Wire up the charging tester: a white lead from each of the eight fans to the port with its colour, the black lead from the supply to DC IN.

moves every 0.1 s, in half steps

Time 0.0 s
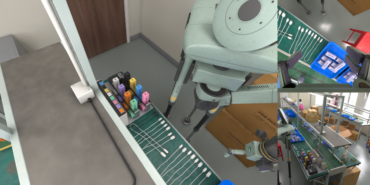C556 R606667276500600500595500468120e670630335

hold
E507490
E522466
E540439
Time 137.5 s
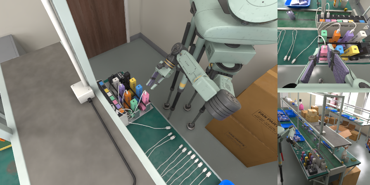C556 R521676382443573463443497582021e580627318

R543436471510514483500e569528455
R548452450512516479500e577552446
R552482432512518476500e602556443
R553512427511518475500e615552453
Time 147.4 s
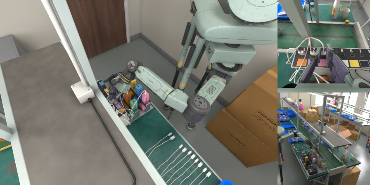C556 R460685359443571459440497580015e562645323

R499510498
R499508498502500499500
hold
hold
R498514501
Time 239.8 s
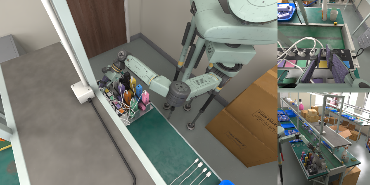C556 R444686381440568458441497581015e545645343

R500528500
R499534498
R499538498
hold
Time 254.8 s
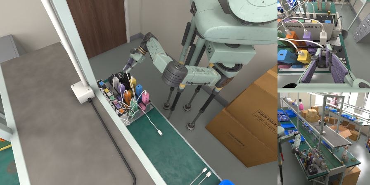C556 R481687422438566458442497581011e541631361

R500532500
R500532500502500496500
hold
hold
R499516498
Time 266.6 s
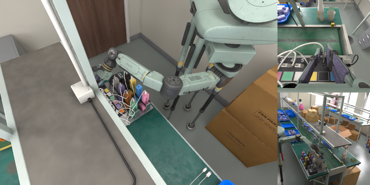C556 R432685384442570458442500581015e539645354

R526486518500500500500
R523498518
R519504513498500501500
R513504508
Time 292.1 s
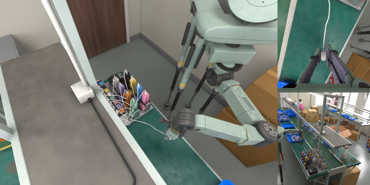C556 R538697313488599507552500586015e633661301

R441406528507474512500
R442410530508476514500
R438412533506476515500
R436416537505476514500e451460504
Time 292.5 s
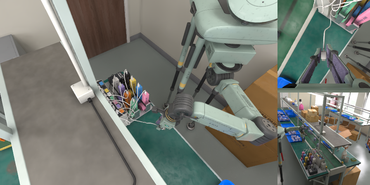C556 R525678320477597508536500593015e624651301

R432424542505474514500
R426432552505474514500
R423448557503474515500
R420460563502476516500
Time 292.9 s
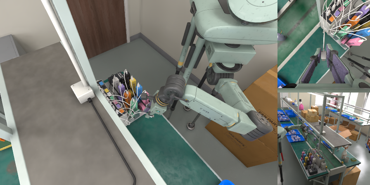C556 R510665331467594506518500598015e612642303

R416474571502476516500
R417486573501474514500
R415494577501474514500
R416500579501474514500e427476529
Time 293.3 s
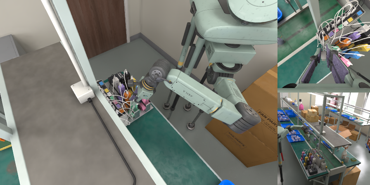C556 R493662346458591500500500600015e598634308

R420504576499476516500e417496529
R418506577499476516500e408508533
R418506577499476516500e409498542
R416506579496474515500e406500551
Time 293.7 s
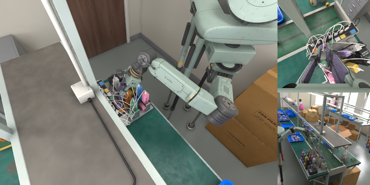C556 R476663362449586491482500598015e580633315

R418506577496474515500e401508558
R418508577496476515500e407504566
R417508576495476514500e413492578
R416508571493476515500e413506584
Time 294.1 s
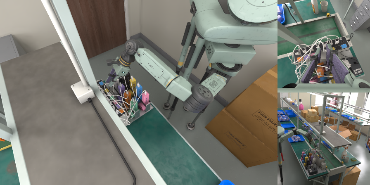C556 R459664378444580479465500594015e561633329

R411514565493474515500e409526589
R407524553495474514500e417528593
R404534538494476512500e431522595
R404540521491478511500e442528590
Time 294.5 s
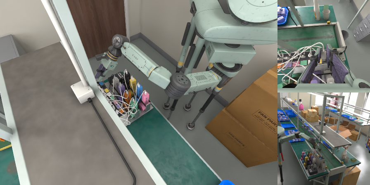C556 R439669388443575466449500586015e544637349

R408552506493482510500
R418560496494488509500
R437568489496494505500
R455568489497498502500
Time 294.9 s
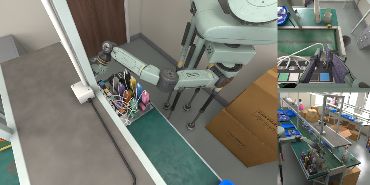C556 R424681388443571459442500581015e535645364

R476548491
R492520496498500501500
R500502497
hold
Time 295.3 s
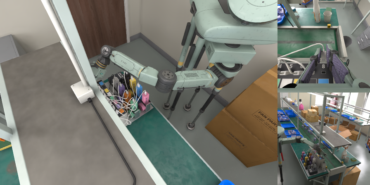C556 R422685388442570458442500581015e534649365

R499502498
hold
R500508500
R500520500
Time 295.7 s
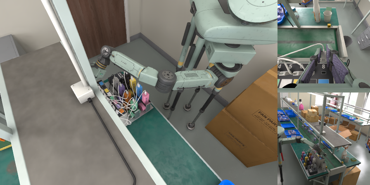C556 R422686388442570458442500581015e534649365

R504522502
R509508506
R514494509
R515490511
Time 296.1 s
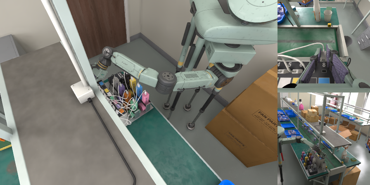C556 R424687388442569458441500581015e534650364

R518494514
R523494518
R524490519
R521484519
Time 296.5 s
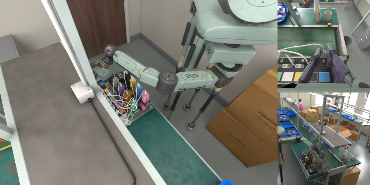C556 R427686390441569458441500581015e535648362

R521480519
R525480521502500499500
R525490517
R522502513498500501500
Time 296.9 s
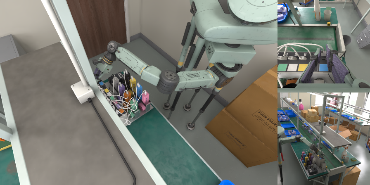C556 R432683394442570458441500581015e536646362

R517504513
R509504506
hold
R500500500
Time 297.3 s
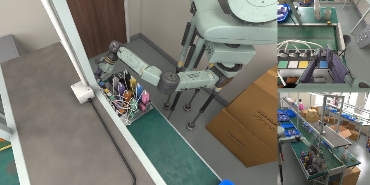C556 R433683395442569458442500581015e536646361

hold
hold
R502506503499498508500
R504510505499496513500
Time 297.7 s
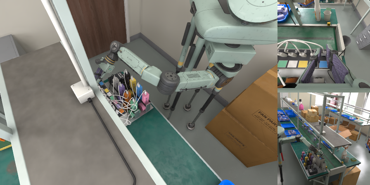C556 R434684396440567457441499581015e536646360

R504512505500498510500
R501510502
R500510500
R500510500
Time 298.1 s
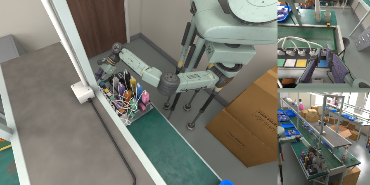C556 R434685396438565457441497580015e536647359

hold
hold
hold
R498514501
R498520501
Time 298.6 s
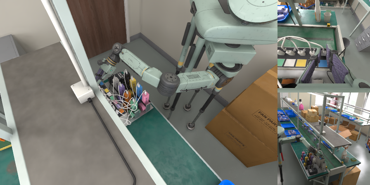C556 R434686396438565456440497580015e536647359

R498524501
R497528500
R497530500
R498532501
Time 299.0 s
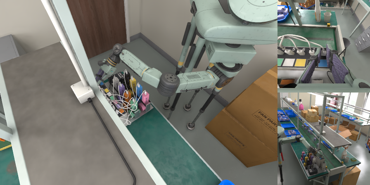C556 R434687396437564456440497580015e536648359

hold
R497532500502500496500
hold
hold
R497516500
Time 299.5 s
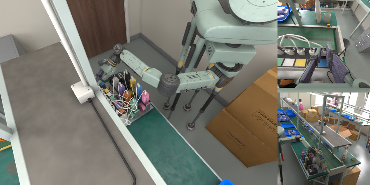C556 R434687396437563455440497580015e536648359

R497502500
R497498500
hold
hold
R500500500
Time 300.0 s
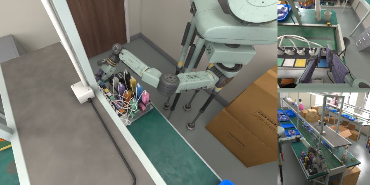C556 R434687396438565456440497580015e536648359

R499502498500500500510
R499504498
hold
hold
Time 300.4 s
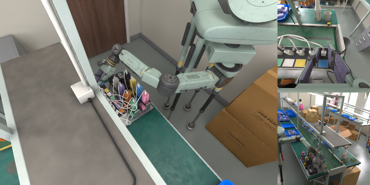C556 R434687396438565456440497580025e536648359

hold
hold
R510490507
R521478515
R527462520
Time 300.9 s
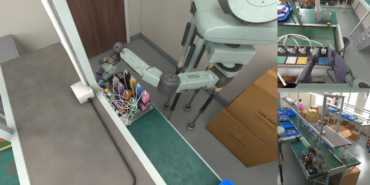C556 R436685398438565456440497580025e537647359

R530452520500500500540
R530438518502500499540
R532430514502500496540
R535420507502500493540
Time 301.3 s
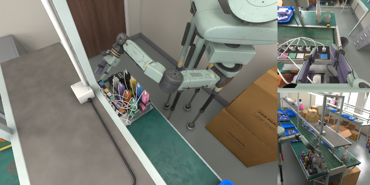C556 R443671401439567457440497580045e538640359

R544416503504500492540
R556422499506500488540
R569430496508502487540
R579442497507502485540
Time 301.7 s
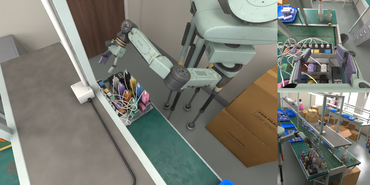C556 R455656401444573461441498581081e543631356

R585448497507500485540
R583456499508500487535
R579460497506500488500
R569468496505500489500
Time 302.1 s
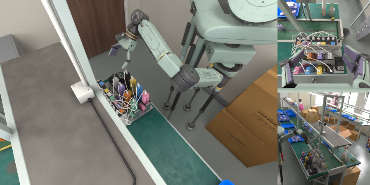C556 R472646400450579465442499581116e549625350

R559474499505500489500
R536484498
R514494499
hold
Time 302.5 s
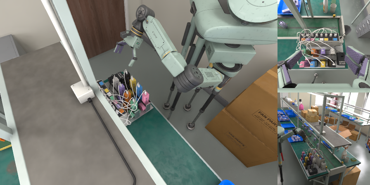C556 R479643400453581466442500581120e552623348

hold
hold
hold
hold
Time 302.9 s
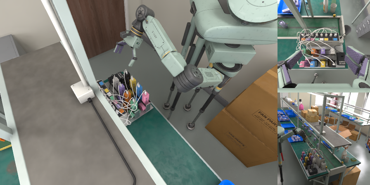C556 R479643400453581466442500581120e552623348

hold
hold
hold
